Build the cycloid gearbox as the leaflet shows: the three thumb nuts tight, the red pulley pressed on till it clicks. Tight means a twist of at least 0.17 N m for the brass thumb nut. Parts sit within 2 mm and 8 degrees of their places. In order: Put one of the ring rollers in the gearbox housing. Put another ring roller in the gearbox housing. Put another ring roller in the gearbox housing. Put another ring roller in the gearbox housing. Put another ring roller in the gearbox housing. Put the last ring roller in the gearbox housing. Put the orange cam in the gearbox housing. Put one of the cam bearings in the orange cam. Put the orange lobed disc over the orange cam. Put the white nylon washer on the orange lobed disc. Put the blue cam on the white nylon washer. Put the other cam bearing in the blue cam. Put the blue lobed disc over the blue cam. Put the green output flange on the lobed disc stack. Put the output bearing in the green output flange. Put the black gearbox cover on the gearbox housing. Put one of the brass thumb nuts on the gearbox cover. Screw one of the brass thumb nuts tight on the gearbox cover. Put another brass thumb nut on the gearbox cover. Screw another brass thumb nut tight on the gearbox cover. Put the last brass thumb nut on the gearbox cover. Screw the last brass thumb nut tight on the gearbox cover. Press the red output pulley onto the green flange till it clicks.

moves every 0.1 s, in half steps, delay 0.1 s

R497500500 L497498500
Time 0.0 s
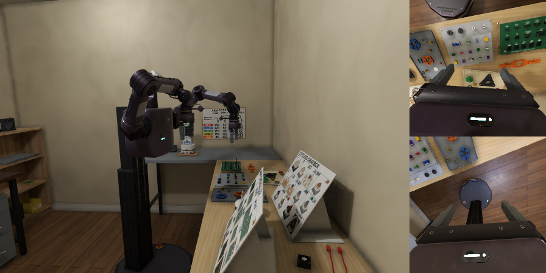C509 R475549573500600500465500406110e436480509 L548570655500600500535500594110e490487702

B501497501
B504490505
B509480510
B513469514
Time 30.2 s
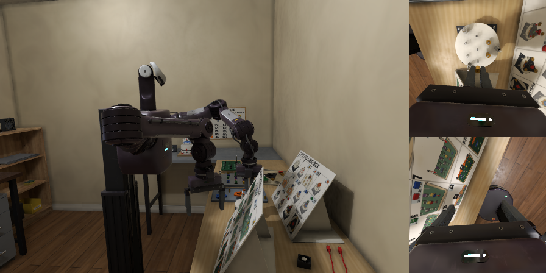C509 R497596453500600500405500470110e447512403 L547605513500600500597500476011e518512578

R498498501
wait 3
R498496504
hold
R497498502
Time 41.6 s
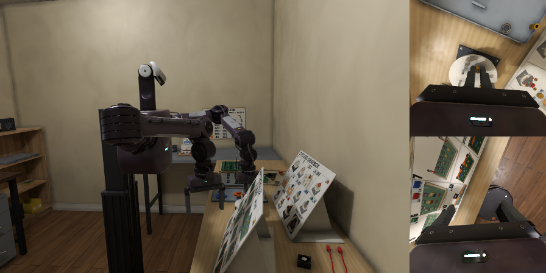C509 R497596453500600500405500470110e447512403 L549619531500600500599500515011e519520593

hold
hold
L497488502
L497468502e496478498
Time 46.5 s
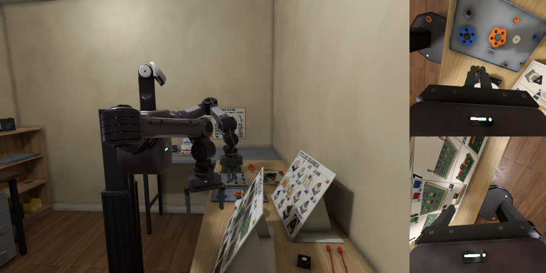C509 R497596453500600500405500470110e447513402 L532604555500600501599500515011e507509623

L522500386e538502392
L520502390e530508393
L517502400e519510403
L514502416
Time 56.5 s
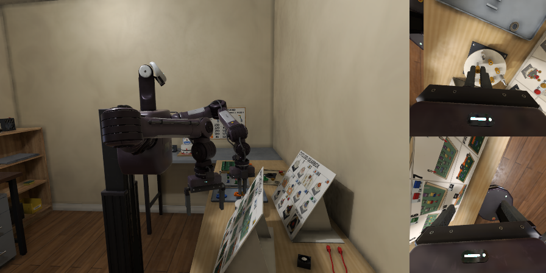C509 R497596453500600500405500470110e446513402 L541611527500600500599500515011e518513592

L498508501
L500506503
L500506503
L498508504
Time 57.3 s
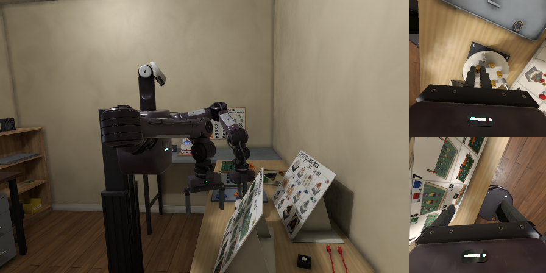C509 R497596453500600500405500470110e446513402 L541616527500600500599500515011e519515592

L498514504
hold
L497500502
hold
L497500502500500500514
L498498504500500500509
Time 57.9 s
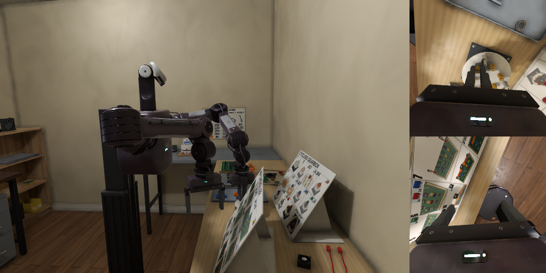C509 R497596453500600500405500470110e446513402 L541619527501600500599499515011e519517591

hold
hold
hold
hold
L498496501
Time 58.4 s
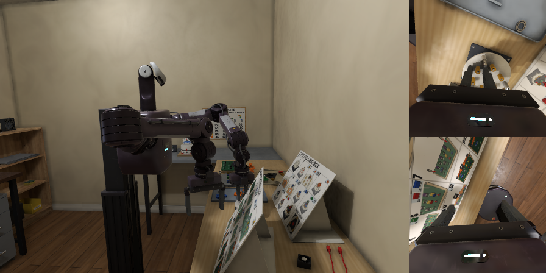C509 R497596453500600500405500470110e447513402 L541619528500600500599500515020e519517592

L498480501
L498458501e494472499
L499430506
L500414517500500500507
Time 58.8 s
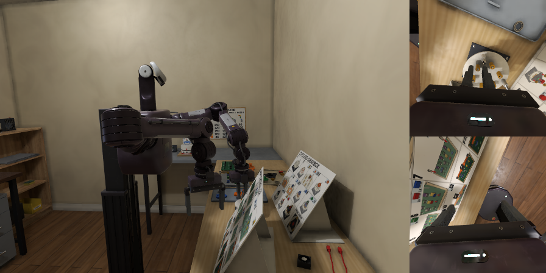C509 R497596453500600500405500470110e447513402 L541614528500600500599500515020e518514592

L508432553
L518462588
L521488605
L522500610e476496573
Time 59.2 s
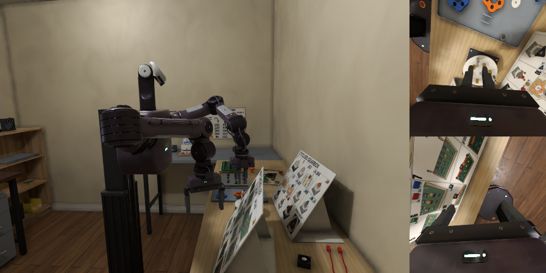C509 R497596453500600500405500470110e447513402 L543600538501600500599499515020e514507603

L520510608e474500567
L519518607e473508566
L519532602e477518558
L519542599e480522548
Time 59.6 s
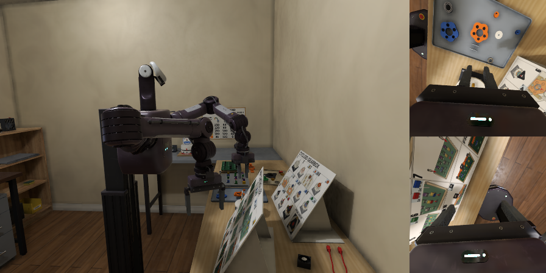C509 R497596453500600500405500470110e446513402 L547602562500600500599500515027e508507620

L518552595
L517558586
L514552576e487542534
L511542564
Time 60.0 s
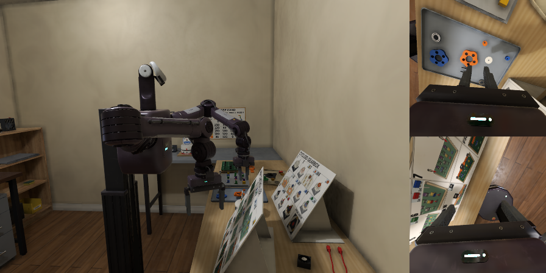C509 R497596453500600500405500470110e446513402 L552615584500600500599500515027e503516632

L508532546
L505520528
L499508513
L498500504
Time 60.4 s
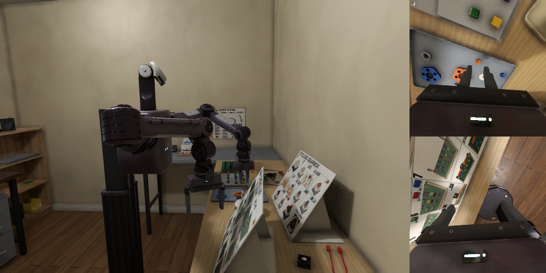C509 R497596454500600500405500470110e446513402 L554621593500600500599500515027e501519635

hold
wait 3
L499498498
L499498496
hold
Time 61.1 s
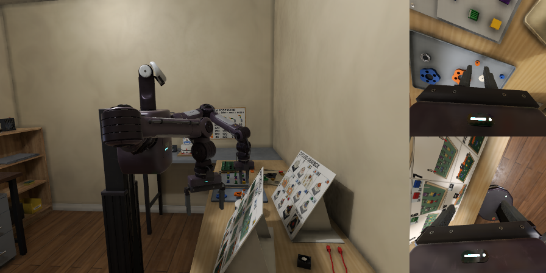C509 R497596453500600500405500470110e447513402 L554622593500600500599500515027e501519635

hold
hold
L497514502e507516495
L497528502e508532497
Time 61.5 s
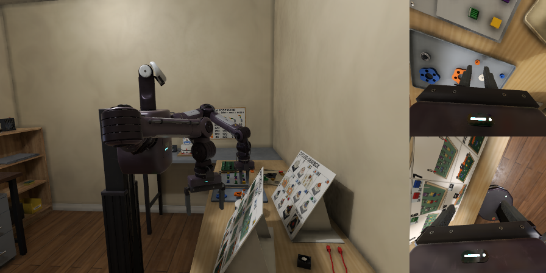C509 R497596453500600500405500470110e447513402 L554622593500600500599500515027e501519634

L497536502
L498534501
L498530501
L497526500500500500473
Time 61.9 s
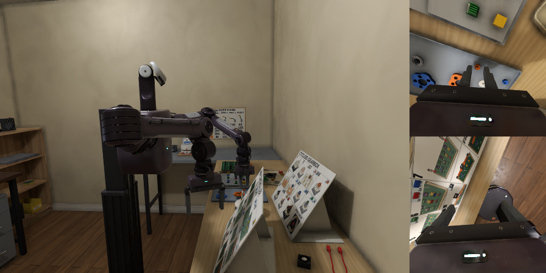C509 R497596453500600500405500470110e446513402 L554630593500600500599500515027e502524634

L497516500
hold
L498500501
hold
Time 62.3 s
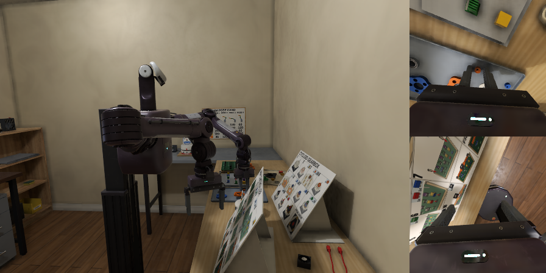C509 R497596453500600500405500470110e446513402 L554633593500600500599500515019e503526634

hold
hold
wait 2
L497474500
L498448497
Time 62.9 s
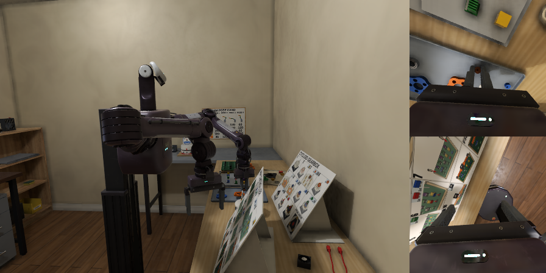C509 R497596453500600500405500470110e446513402 L554632593500600500599500515013e503526634

L497422485500504500500
L495410465500512500500e502458489
L491432428500522500500
L489464395501530502500
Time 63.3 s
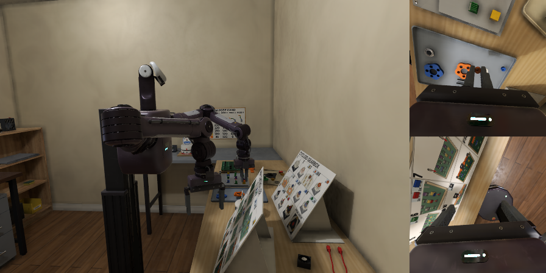C509 R497596454500600500405500470110e446513402 L553615587501600500600499508013e501519635

L488482379501534502500
L488486376500536500500e546490416
L486486380500536500500e539486413
L486484380499536498500e534490410
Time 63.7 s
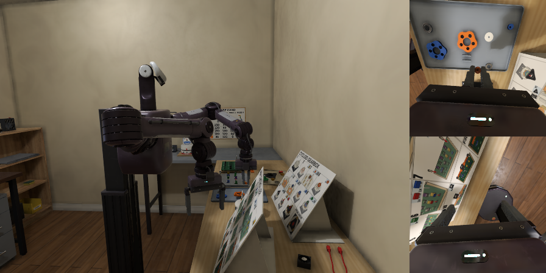C509 R497596453500600500405500470110e447513402 L551612561500600501598500482013e511516620

L486484380499536498500e528490404
L487486384498534501500
L489486395498532501500
L490490409500528500500
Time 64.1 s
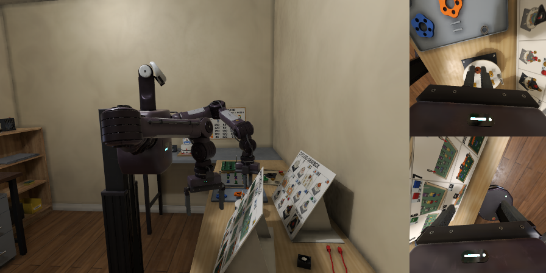C509 R497596453500600500405500470110e446513402 L549608535500600500590501456013e517513599

L491492435499520498500
L494494460499512498500
L497496482
hold
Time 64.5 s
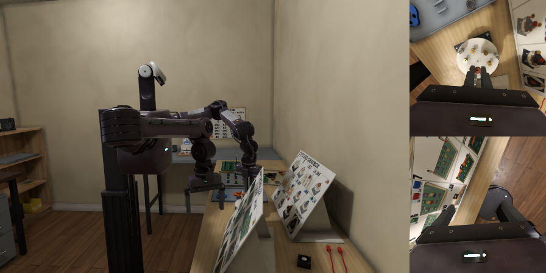C509 R497596453500600500405500470110e447513402 L548607521500600500583500445013e518513586

L498498504
hold
L498500501500502500500
L498516501
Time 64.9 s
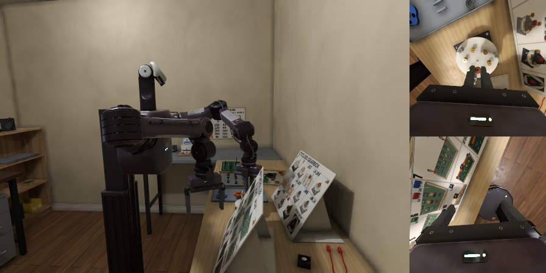C509 R497596453500600500405500470110e447513402 L548607521500600500583500445013e518513585

L498532504
L498536504
L500532503
L498528504
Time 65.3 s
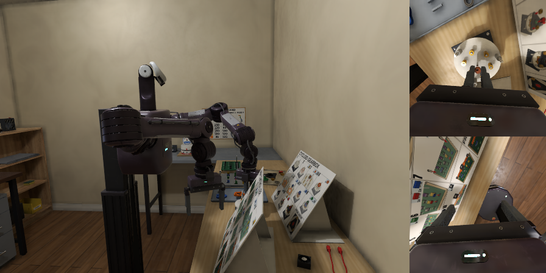C509 R497596453500600500405500470110e447513402 L548614521500600500583500444013e519516584

L497520502e501508494
L498510501e500502493
hold
hold
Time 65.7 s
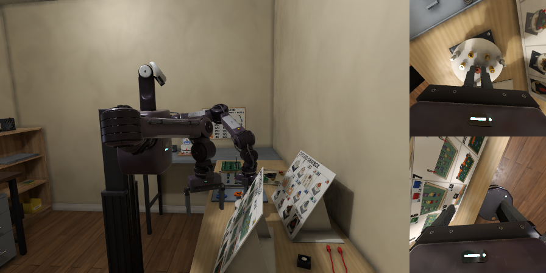C509 R497596453500600500405500470110e446513402 L548618521500600500583500444013e519518584

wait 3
L498498504
hold
hold
L498504504
L496512505
L496516505
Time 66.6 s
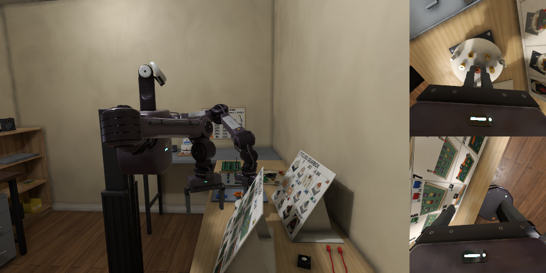C509 R497596453500600500405500470110e447513402 L548618521500600500583500444013e519518584

L499514506500502500514
L499508506500502500509
hold
hold
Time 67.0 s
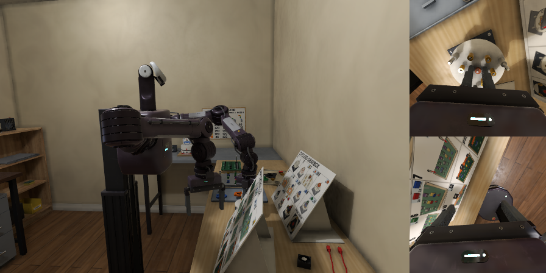C509 R497596453500600500405500470110e447513402 L548621522500600500582500443026e520520584

hold
hold
L498496501
L497478502
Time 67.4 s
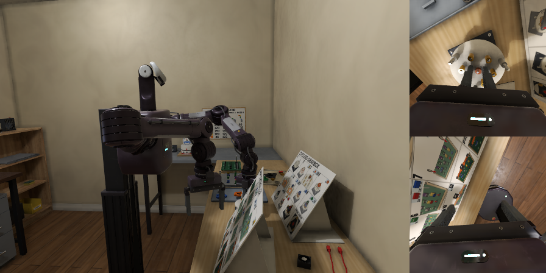C509 R497596453500600500405500470110e447513402 L548621522500600500582500443022e520520584

L498456504500504500513
L502442513500526500500
L507438524500548500500
L510452535500568500500
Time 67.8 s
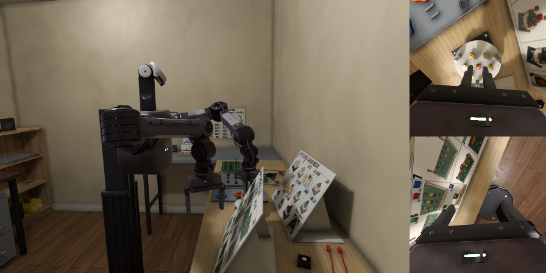C509 R497596453500600500405500470110e446513402 L549611524500600500574500433022e519515586

L513470540500580500500e489460515
L513488540500584500500e489466513
L513500540500584500500e491476509
L512512541500584500500
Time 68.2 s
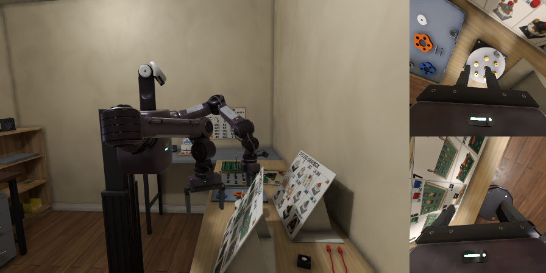C509 R497596453500600500405500470110e447513402 L552606532500600500523500403035e516506590

L515520541500584500500e499500513
L515524541500584500500e504516517
L513526540500584500500e506526523
L512526541500584500500e507530524
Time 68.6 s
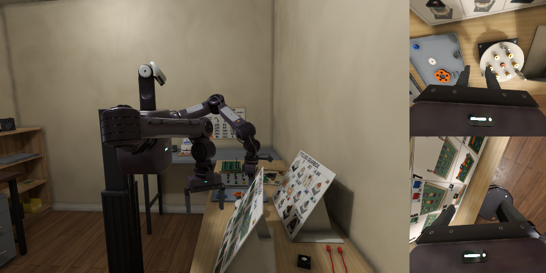C509 R497596453500600500405500470110e447513402 L555611540500600500459500409035e515505594

L513524540500584500500e506530525
L515524541499584498500e503524522
L513524540500584500500e502522520
L513522540500584500500e504526519
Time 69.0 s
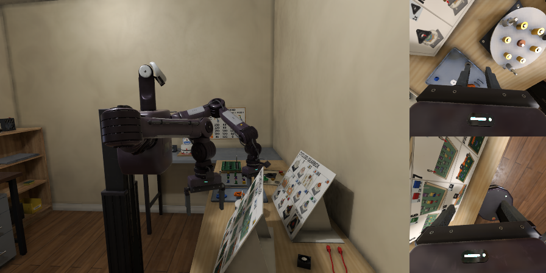C509 R497596453500600500405500470110e446514402 L558616549500600500413500451035e516511600

L512524538500578500500e502528523
L509518530500562500500e502522513
L506512523500544500500e500512510
L503506510499524498500e501508502
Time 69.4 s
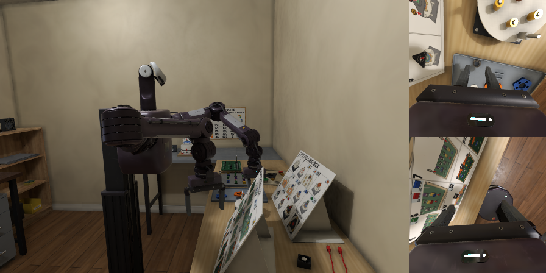C509 R497596453500600500405500470110e446513402 L561621556500600500400500501035e516516605

L498502504e502506499
Le502504496
hold
L498502501
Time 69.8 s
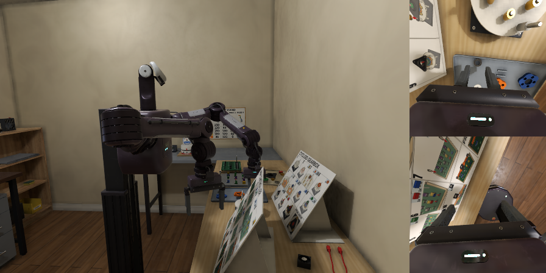C509 R497596453500600500405500470110e446513402 L561622557500600500400500508035e516516606

L497512502
L497526502
L500534503
L498536501
